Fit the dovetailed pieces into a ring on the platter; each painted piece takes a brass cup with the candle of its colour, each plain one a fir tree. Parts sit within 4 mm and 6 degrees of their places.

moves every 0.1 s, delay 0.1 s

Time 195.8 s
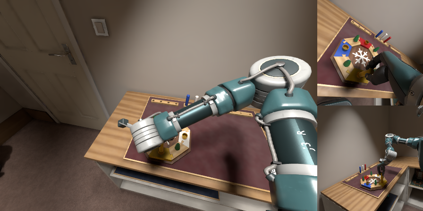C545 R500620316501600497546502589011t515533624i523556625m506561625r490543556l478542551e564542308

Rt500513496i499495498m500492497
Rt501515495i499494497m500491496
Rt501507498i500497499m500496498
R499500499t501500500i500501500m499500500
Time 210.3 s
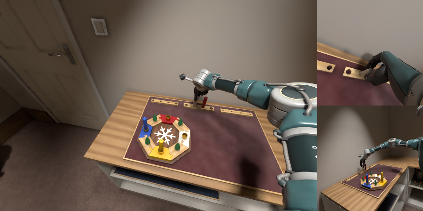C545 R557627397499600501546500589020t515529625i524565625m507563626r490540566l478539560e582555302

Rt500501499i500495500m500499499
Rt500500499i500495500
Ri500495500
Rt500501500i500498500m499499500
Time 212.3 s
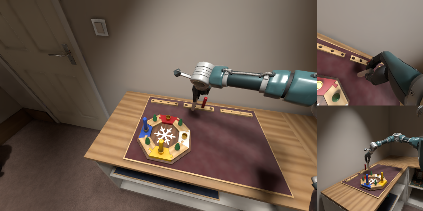C545 R545607369500600501546500589011t515532624i524557625m506560626r490542556l478541551e593541292

R474500442e505492493
R475501445498500500500e502494496
R478507452
R482512461
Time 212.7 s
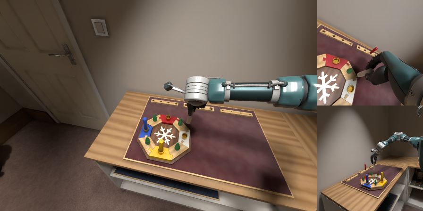C545 R535607346501600500546500589011t515532624i524557625m506560626r490542556l478542551e596538289

R488514473499499499500
R492512484
R496509492499500500500
R498506497
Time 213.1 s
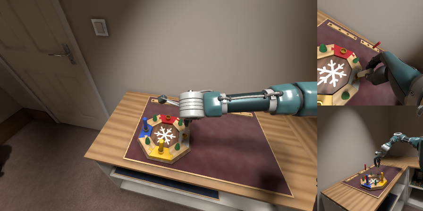C545 R531612336501600499545500589011t515532624i524557625m506560626r490542556l478542551e595540290

hold
hold
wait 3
R499500498
R499502497
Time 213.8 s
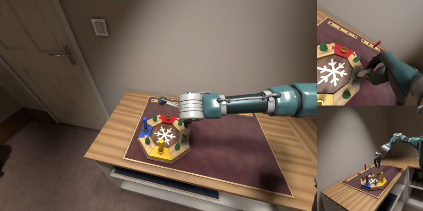C545 R531613336501600498546501589011t515532624i524557625m506560626r490542556l478542551e595540290

R499503497
R499504498
R499504499
R499504499
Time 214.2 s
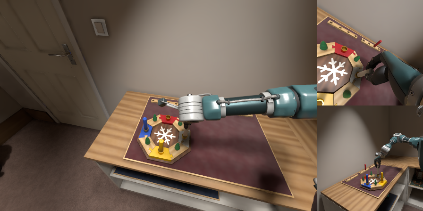C545 R531615335501600498546501589011t515532624i524557625m506560626r490542556l478542551e595541291

R499504499
R499505499e499500501
R499505499
R499505500
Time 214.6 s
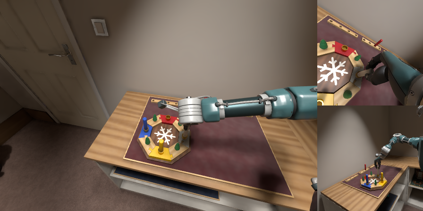C545 R531617335501600498546501589011t515532624i524557625m506560626r490542556l478542551e595542291

R499505499
R499505499
R499504499
hold
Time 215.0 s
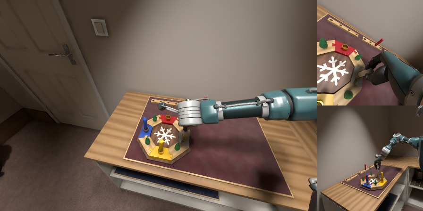C545 R531620335501600498546501589011t515532624i524557625m506560626r490542556l478542551e594543292

hold
hold
R499499499t500508498i499497499m500495498
Rt500501500i500499500m500499500
Rt500499500i500501500m500501500
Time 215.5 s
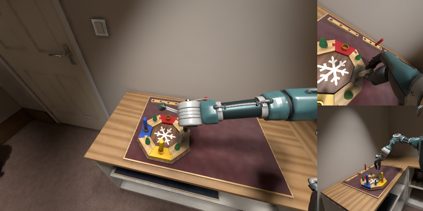C545 R531620336501600498546501589012t515532624i523557625m507560626r490542556l478542551e594543292

R499499499t500499500i500502500m500502500
Rt500498500i500502500m500502500
R499498499t500498500i500503500m500503500
R499491499t500492500i500510500m500508500r500500503l500499503
R499484500t500488499i500515500m500513499r500499504
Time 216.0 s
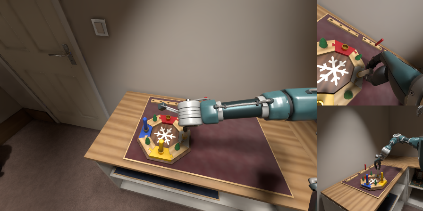C545 R531619335501600498546501589018t515529625i524560625m507564626r490542556l478541551e594543292

R501476503t500491499i500513500r500498507l501498506
R506471509t500495500
R514476521i500503500m500502500r500500504l500500503e508489489
R523486534r500500502l500500502e509495490
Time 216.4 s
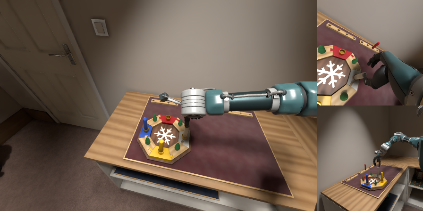C545 R533609339501600499546501589041t515518624i524574625m507576625r490540563l479539557e596539289

R530494545r500500502l500500502e509502492
R534498550501500500500e506506496
R535499552r500500502e503507499
R535499552501500501500l500500501e499507503
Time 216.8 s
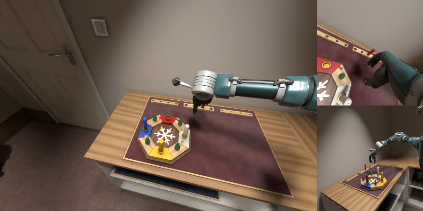C545 R546607358501600499546501589042t515518625i524575625m507576625r490540565l478539559e599539286

R535502552e495508507
R535505552e491509511
R532513548
R528521543502500500500
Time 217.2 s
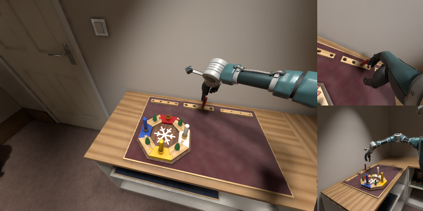C545 R561608380499600499546502589042t515518625i524575625m507576625r490541566l478539560e597542289

R522526534
R516526524
R508520513
R502514506
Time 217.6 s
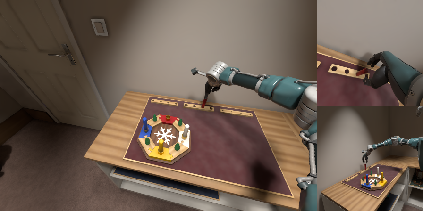C545 R569617393499600500546501589042t515518625i524575625m507576625r490541566l478539560e591549295

R500507501
hold
hold
hold
hold
